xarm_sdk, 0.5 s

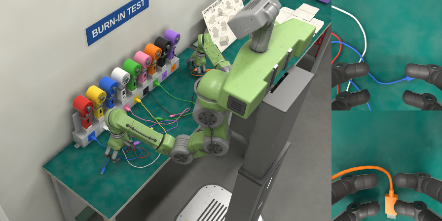R 553 -458 11, 19 -1 -98, 94 -28 19, 17, tips 18 -17 131, 18 16 131, -18 16 130, -18 -16 130. L 427 338 110, 0 0 -100, 0 100 0, 38, tips 18 27 131, 18 -27 131, -18 -27 130, -18 27 130. Base. Camera -344 1065 1531, 40 -55 -73, -79 -61 3
right.set_servo_cartesian([553.0, -457.6, 10.9, 169.2, -2.7, 73.8])
right.set_gripper_position(112)
right.move_thumb(18.2, -16.7, 130.8)
right.move_index(18.4, 15.9, 130.7)
right.move_middle(-18.4, 15.9, 130.4)
right.move_ring(-18.4, -16.4, 130.2)
left.set_servo_cartesian([427.4, 337.6, 109.5, -179.9, 0.2, 179.9])
left.set_gripper_position(257)
left.move_thumb(18.1, 27.0, 131.1)
left.move_index(18.4, -27.1, 130.7)
left.move_middle(-18.4, -27.4, 130.3)
left.move_ring(-18.4, 27.3, 130.3)
base.move(0.0, 0.0, 0.0)

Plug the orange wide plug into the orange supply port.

right.set_servo_cartesian([558.8, -459.8, 0.1, 170.6, -2.8, 73.7])
right.set_gripper_position(0)
right.move_thumb(18.2, -13.7, 128.7)
right.move_index(18.4, 9.6, 127.7)
right.move_middle(-18.4, 10.4, 127.8)
right.move_ring(-18.4, -10.7, 127.6)
left.set_servo_cartesian([426.8, 337.7, 109.9, -179.9, 0.2, 179.9])
left.set_gripper_position(259)
left.move_thumb(18.7, 27.8, 131.0)
left.move_index(18.4, -26.7, 130.5)
left.move_middle(-18.4, -27.9, 130.2)
left.move_ring(-18.4, 27.6, 130.2)
